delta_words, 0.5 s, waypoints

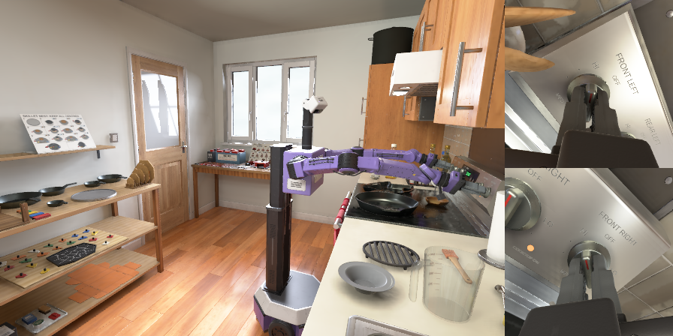R 953 301 1099, 88 25 -41, -9 -76 -65, 11. L 1227 300 1683, 88 25 -41, -8 -76 -64, 11. Base. Camera 574, 0 19 98, 100 0 0

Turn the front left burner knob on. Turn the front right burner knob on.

R right 1 up 1 away 2 tipaway 0 open 19 L right 0 tipaway 0 open 19 B500500500
